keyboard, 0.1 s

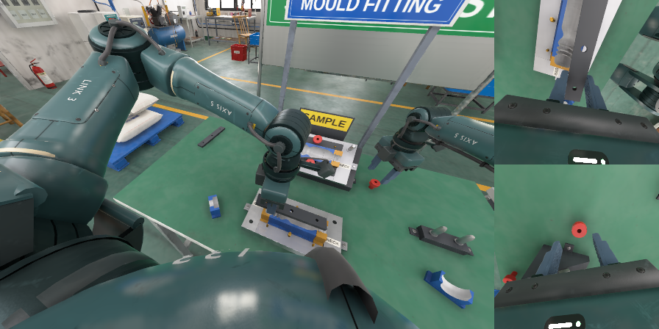R 448 424 370, 0 100 1, 11 1 -99, 54. L 64 361 218, 0 100 1, -31 1 -95, 30. Base. Head 24 46. Camera 496, 0 72 70, 100 0 0

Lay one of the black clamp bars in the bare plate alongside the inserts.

L> d2 f9 s4 e1 x11
